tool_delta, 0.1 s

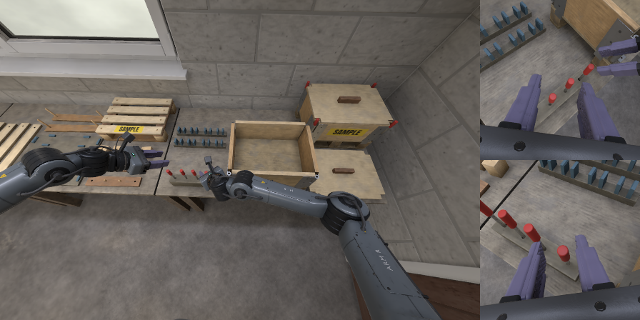R -152 661 293, -45 67 59, 80 0 60, 36. L -304 549 299, 55 71 44, 63 0 -78, 44. Base. Head 6 62. Camera 866, 0 88 47, 100 0 0

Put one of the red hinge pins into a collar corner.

R499500502 B500500500 E500500
